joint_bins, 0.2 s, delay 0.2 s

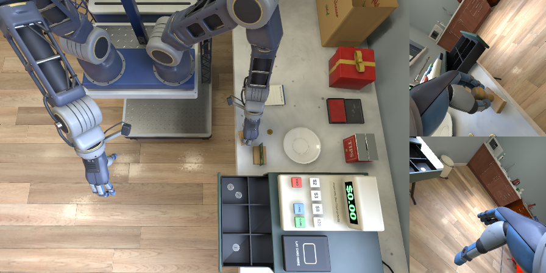R joints 22 6 45 120 -40 27 54, 633 3 299, 0 0 -100, 100 0 0, 81, tips 13 -10 103, 18 89 104, 3 90 105, -11 90 102. L joints 73 36 12 135 107 27 -169, 459 413 51, 0 0 -100, -100 0 0, 20, tips 13 -23 105, 20 -56 106, 5 -55 106, -9 -34 56. Torso joints 477. Camera 694 261 974, -24 -1 -97, 0 100 -1

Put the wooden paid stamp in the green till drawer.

128 128 128 128 128 128 128 255 128 128 128 128 128 128 128 128 128 128 128 128 128 128 128 128 128 128 128 26 128 124 126 128 130 127 128 131 127 127 128 127 128
